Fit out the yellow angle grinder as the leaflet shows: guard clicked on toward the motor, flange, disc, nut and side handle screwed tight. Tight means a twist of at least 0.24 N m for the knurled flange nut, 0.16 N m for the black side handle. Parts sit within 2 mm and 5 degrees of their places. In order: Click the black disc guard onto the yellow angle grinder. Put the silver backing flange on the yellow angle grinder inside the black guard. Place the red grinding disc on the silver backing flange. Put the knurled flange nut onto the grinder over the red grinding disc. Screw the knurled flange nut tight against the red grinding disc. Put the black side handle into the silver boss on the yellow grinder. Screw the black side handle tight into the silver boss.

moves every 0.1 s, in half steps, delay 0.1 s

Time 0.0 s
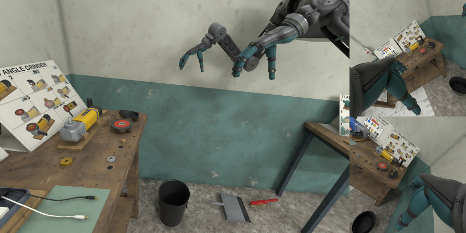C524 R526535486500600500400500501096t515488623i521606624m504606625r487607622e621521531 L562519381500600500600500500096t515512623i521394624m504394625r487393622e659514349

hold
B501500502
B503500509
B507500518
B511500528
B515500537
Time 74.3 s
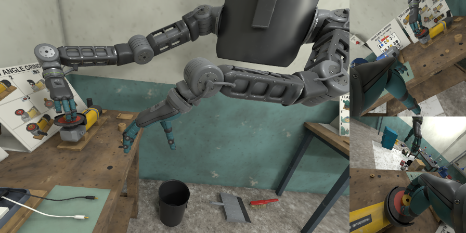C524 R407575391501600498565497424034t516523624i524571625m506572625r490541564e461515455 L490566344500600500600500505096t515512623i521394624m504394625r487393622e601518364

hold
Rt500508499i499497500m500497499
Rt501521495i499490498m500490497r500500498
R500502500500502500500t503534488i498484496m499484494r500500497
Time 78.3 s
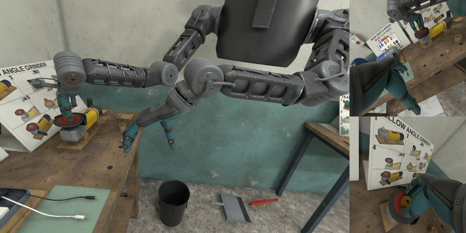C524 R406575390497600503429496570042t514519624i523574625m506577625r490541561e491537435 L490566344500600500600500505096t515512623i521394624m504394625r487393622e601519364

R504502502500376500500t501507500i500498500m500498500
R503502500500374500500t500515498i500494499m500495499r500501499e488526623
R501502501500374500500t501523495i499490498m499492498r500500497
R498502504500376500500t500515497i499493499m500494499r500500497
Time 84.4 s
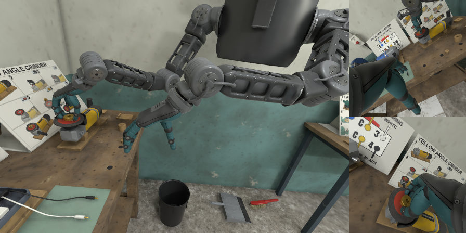C524 R407575390496600501400496504036t515521623i524572625m505572625r490543556e494547452 L490566344500600500600500505096t515512623i521394624m504394625r487393622e601519364

R500500503499378499500t499499500
R498500504499380499500
R497500503499382499500i499499500
R497502503499384499500
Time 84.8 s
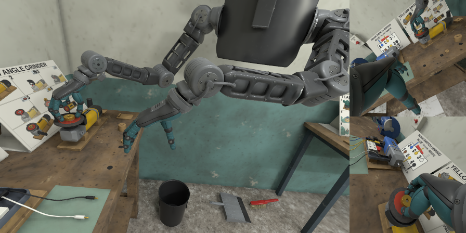C524 R407575391496600499431497427036t515521623i523572625m505572625r490543556e487546472 L490566344500600500600500505096t515512623i521394624m504394625r487393622e601519364

R497502503500386497500
R497502503500386497500
R497502503500386497500e437434435
R497502503499396499500t499500500
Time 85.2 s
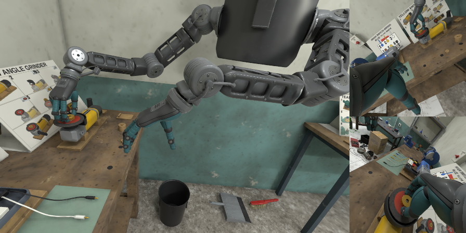C524 R407575391498600498505498400036t515521623i523572625m505572625r490543556e473534475 L490566344500600500600500505096t515512623i521394624m504394625r487393622e601519364

R499502501500414497500t500501500i501500500
R500500503500446497500
R500500503501476499500t500501500i501500499
Rt500501500
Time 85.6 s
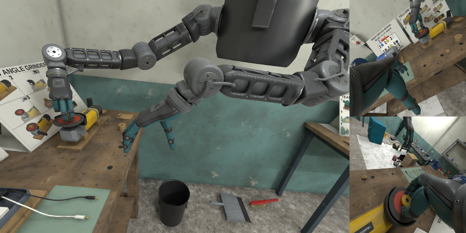C524 R407575391501600497553497415035t515522623i523572625m505572625r490543556e464522460 L490566344500600500600500505096t515512623i521394624m504394625r487393622e601519364

Rt500501500
Ri499500501
Rt500501500
hold
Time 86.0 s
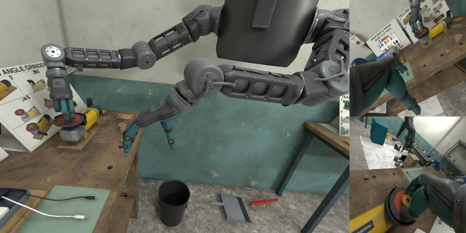C524 R407575391501600498554498416034t515523623i523572625m505572625r490543556e464521459 L490566344500600500600500505096t515512623i521394624m504394625r487393622e601519364

R500502500t500503501i501496500m502497501r500497511
Rt500502501i501495500
R501504499499502499500t500502501m501496500r500498508
Rt500502500i500498499m500498499
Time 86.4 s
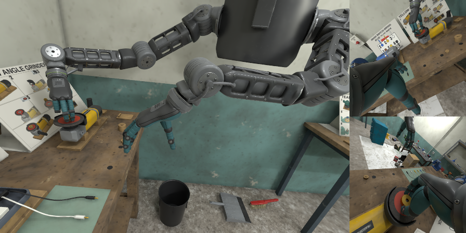C524 R407574391501600498554498416032t515523624i524570626m506571626r490540565e464521459 L490566344500600500600500505096t515512623i521394624m504394625r487393622e601519364

R501506501500502500500t501518496i499492498m500492497r500500498
Rt503532488i498485495m499485494r500500497
R501506501500512500500t504537485i497481495m499482493r500500497
R501506501500536500500i497481494r500500497
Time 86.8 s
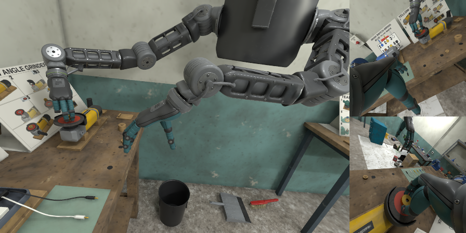C524 R407575391501600497552497415028t515526624i524569625m506569625r490540564e464522460 L490566344500600500600500505096t515512623i521394624m504394625r487393622e601519364

R503506500500564500500t504536485i497480494m500481493r500500497
R503506500500592500500r500500497
R501506499497608500500r500500497
R501506499497614500500e563562556
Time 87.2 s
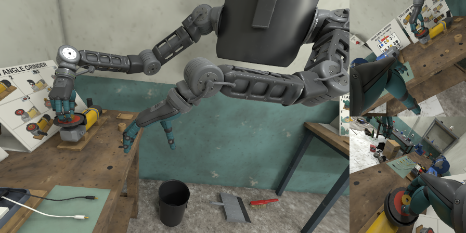C524 R407575391499600498506498400028t515526624i524568625m507569625r490540560e469531471 L490566344500600500600500505096t515512623i521394624m504394625r487393622e601519364

R501506499497614500500r500501498
R501506499499614501500e565554494
R500506497499616501500
R500506497499620501500i497481494r500501498
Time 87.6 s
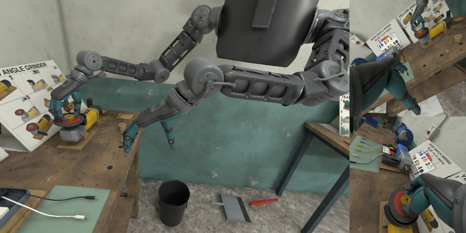C524 R407575391497600499434497425028t515526624i524568625m507569625r490541558e481542477 L490566344500600500600500505096t515512623i521394624m504394625r487393622e601519364

R499506499499622501500
R499506499499624501500
R497506500500624503500t506537484i497482494r499501500
R497506500500624503500
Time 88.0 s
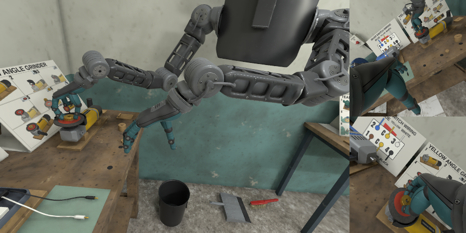C524 R407575390497600500400497499028t514525624i524567625m507569625r490542556e492547461 L490566344500600500600500505096t515512623i521394624m504394625r487393622e601519364

R497506500501624501500
R497506500501620501500
R496506501501616501500
R497506503500604503500t509538484
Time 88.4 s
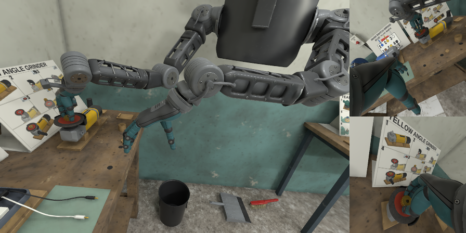C524 R407575390498600502432497573027t512525624i524566625m507569625r489543556e492538436 L490566344500600500600500505096t515512623i521394624m504394625r487393622e601519364

R497506503501588501500
R500506503501558501500
Rt512538484
hold
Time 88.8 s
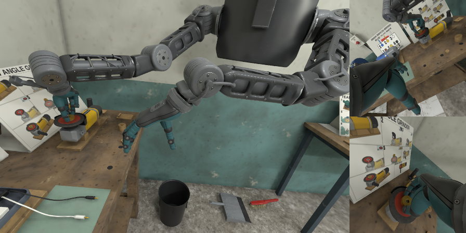C524 R406575390499600503477496597027t511525624i524566625m507569625r489543556e483519423 L490566344500600500600500505096t515512623i521394624m504394625r487393622e601519364

hold
hold
Rt507526492i498489497m499488496
R499504501501496501500t502506499i500497499m500497499
R499504501501472501500t500498500i500502500m500501500
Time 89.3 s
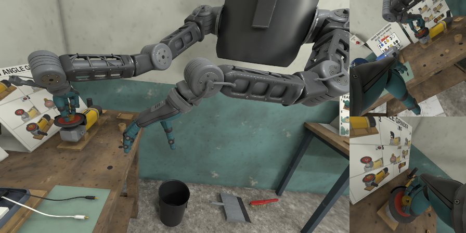C524 R406575390499600503478496597028t513525624i524567625m506569625r489543556e482518422 L490566344500600500600500505096t515512623i521394624m504394625r487393622e601519364

R500502500501444501500t500497500i500503500m501503500
R501502501500418500500t500493500i500507500m501507500r500500501e546600567
R504502502501402499500t501495500i500505500m500507500r500499505
R506502503503390500500m499506500r501497506
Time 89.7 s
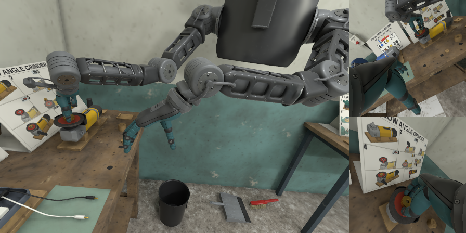C524 R406575390497600503440496580039t513520624i524572625m507574625r489543557e489531429 L490566344500600500600500505096t515512623i521394624m504394625r487393622e601519364

R504502502501382501500t502499500m499501500r501498507
R504502502500376500500t501500500m500501500r500499506e510556625
R503502503500374500500t501508500i499497500m500497500r500500503
R503502503500372500500t501517498i499493499m500493499r500501498
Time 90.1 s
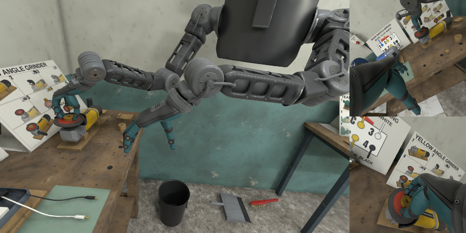C524 R407575390496600501401496510042t516518624i524574625m506577625r490540565e494546451 L490566344500600500600500505096t515512623i521394624m504394625r487393622e601518364

R500502503500374500500t501525494i499489498m500488497r500500497
R498502504500376500500t500518495m500491498r500500497
R496500504500380500500t498512497i500494499m500495499r500500497
R496500504500384500500t497506499i500497500m500498500
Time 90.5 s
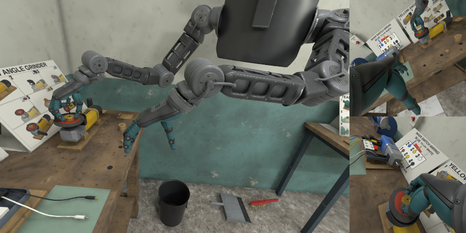C524 R408575391497600499428497431029t518526623i523569625m506571624r490540562e487546472 L490566344500600500600500505096t515512623i521394624m504394625r487393622e601519364

R496502504499386499500t496503499i500498500m500499500r500500497
R496502504499386499500t496501500i500499500m500501501r500501497e436442475
R496502501500382497500t496501500i499500500r500501498
R497502500500384500500t496500500m500501500r500501501
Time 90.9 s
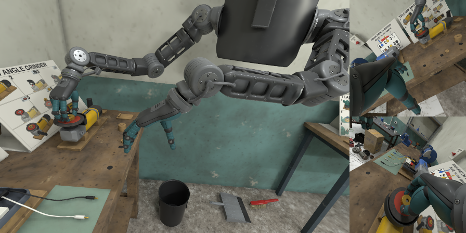C524 R407575391499600498499498400031t518525624i524570625m506572625r490541558e473535476 L490566344500600500600500505096t515512623i521394624m504394625r487393622e601519364

R497502500500398500500m500502500r500500503
R499502501499420499500t497500500i501500500m500501500r500499504
R501502501500454497500
Rt498500500r500499502
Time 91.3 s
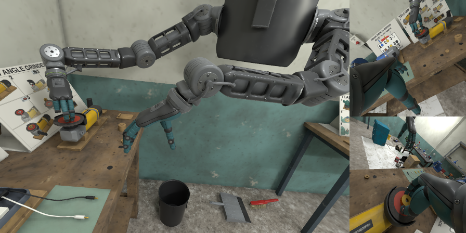C524 R407574391501600497560497420033t516524624i524571625m506573625r490541562e463520459 L490566344500600500600500505096t515512623i521394624m504394625r487393622e601518364

Rr500500502
hold
Rm500501500
Rt501510498i499495499m500496499
R501506501t502523494i498489498m500490497r500500498
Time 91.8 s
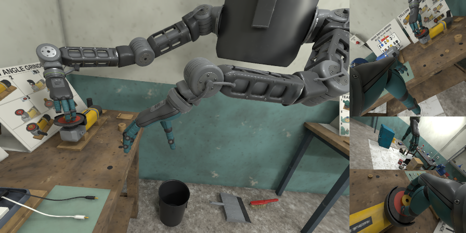C524 R407574391501600497562497421033t515523624i524571625m506573625r490541564e462518456 L490566344500600500600500505096t515512623i521394624m504394625r487393622e601518364

Rt504535487i498482495m499484495r500500497
R501506501500502500500t504536485i498481494m499484494
Rt504536485i497480494m499483494r500500497
R503506500500502500500i497480494m500483494
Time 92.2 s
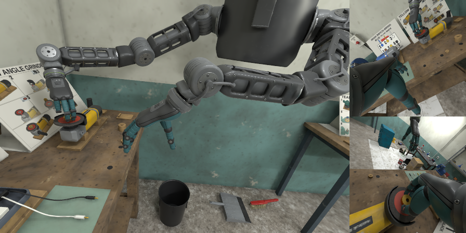C524 R407575391501600498562497421028t515527624i524569625m506570624r490541561e462518456 L490566344500600500600500505096t515512623i521394624m504394625r487393622e601518364

R501506499500518500500r500501497
R501506499500542500500r500501497
R503506500500570500500
R501506499500594500500
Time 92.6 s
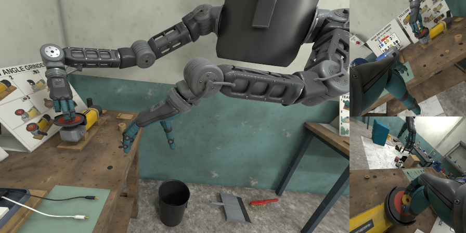C524 R407575391501600498551498414027t515527624i524568625m506570625r490542558e464522461 L490566344500600500600500505096t515512623i521394624m504394625r487393622e601518364

R501506499497608500500r500501499e556572584
R501506499497612500500
R500506497497612500500
R500506497497610500500e559552511
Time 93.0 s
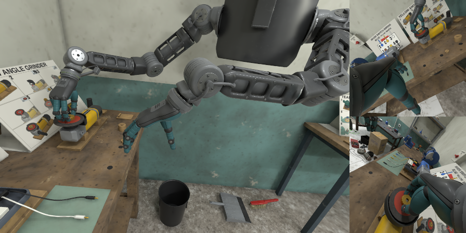C524 R407575391499600498485498401027t515527624i524568625m506570625r490543556e473535477 L490566344500600500600500505096t515512623i521394624m504394625r487393622e601518364

R499506499497610503500
R499506499499614501500
R497506497499616501500
R496506498499616501500
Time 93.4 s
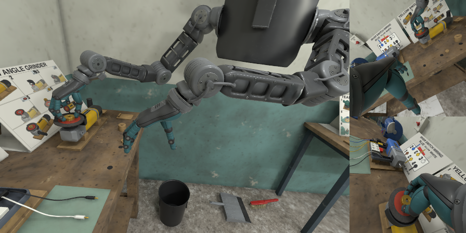C524 R407575391497600499421497439027t515526624i524568625m506570625r490543556e485544475 L490566344500600500600500505096t515512623i521394624m504394625r487393622e601519364

R497506500500608503500
R497506500500592503500
R499504501500566503500
R497504503501534501500t507537484
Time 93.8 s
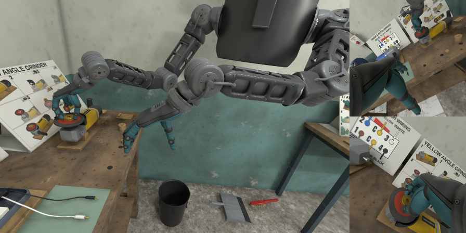C524 R407575390496600500400496507027t513526624i524567625m506570625r490543556e492547457 L490566344500600500600500505096t515512623i521394624m504394625r487393622e601519364

R498504504501512501500
hold
hold
R497504503501516501500
